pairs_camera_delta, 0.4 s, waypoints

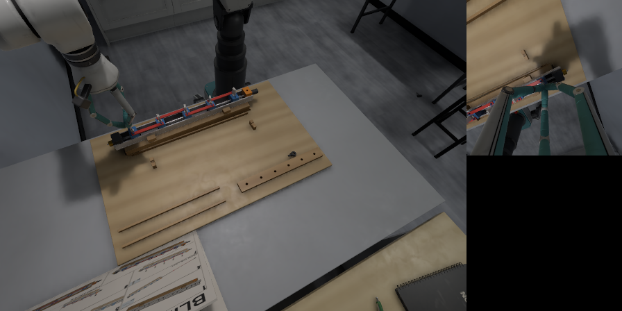R -283 -85 609, -3 49 87, -87 -44 21, 0, tips 0 -4 199, 5 4 200, -5 4 199. Base. Camera 607, 3 -49 -87

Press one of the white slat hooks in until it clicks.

position x=+0 y=-2 z=-2 rotation rx=-0.2 ry=+3.5 rz=+6.7 thumb thumb_x=+0 thumb_y=+5 thumb_z=-2 index index_x=-5 index_y=-4 index_z=-3 middle middle_x=+6 middle_y=-4 middle_z=-2 | base forward=+0 left=+0 turn_left=+0.0
